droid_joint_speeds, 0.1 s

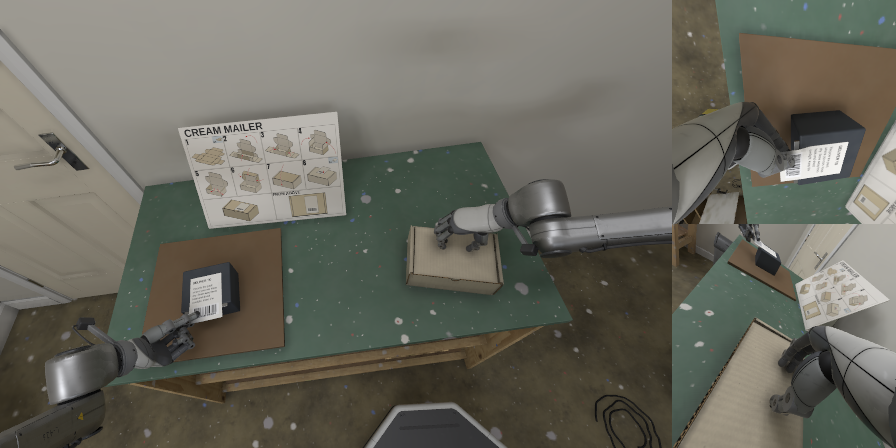R joints 67 48 -86 115 56 -38 22, 566 -23 90, 2 0 -100, 35 94 1, 45, tips 14 20 134, 25 82 135, 6 81 135, -11 82 131. L joints 51 103 -122 91 21 39 -143, 423 617 89, 68 -69 -25, 18 -18 97, 0, tips 17 -42 135, 18 -56 136, 7 -47 80, -11 -44 71. Torso joints 796. Base. Camera 184 251 823, 54 3 -84, -4 -100 -6

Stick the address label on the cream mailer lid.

[0.00, 0.00, 0.00, 0.00, 0.00, 0.00, 0.00, 0.54, 0.000, 0.000, 0.000, 0.000, 0.000, 0.000, 0.000, 0.000, 0.000, 0.000, 0.000, 0.000, 0.00, 0.00, 0.00, 0.00, 0.00, 0.00, 0.00, 1.00, -0.001, -0.026, -0.010, 0.004, 0.020, -0.010, 0.000, 0.000, -0.010, 0.000, 0.000, 0.000, 0.000, 0.000, 0.000, 0.00]
